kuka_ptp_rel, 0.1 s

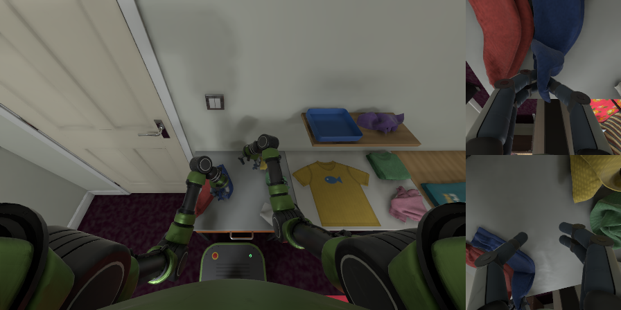R joints -7 15 91 35 -86 121, 576 -94 887, -1 0 -100, -34 -94 0, 50, tips 0 -34 145, 12 33 147, -12 33 147. L joints -14 0 109 43 -106 115, 398 65 884, -17 1 -99, -10 -100 0, 0, tips 0 6 146, 12 -8 146, -12 -8 146. Torso joints 662. Base. Head 0 55. Camera 106 0 1657, 57 0 -82, 0 -100 0

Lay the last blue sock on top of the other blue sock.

R: GRIP(49.8)
L: PTP_REL {A1 0.32, A2 1.83, A3 -2.64, A4 0.75, A5 -0.69, A6 1.16}
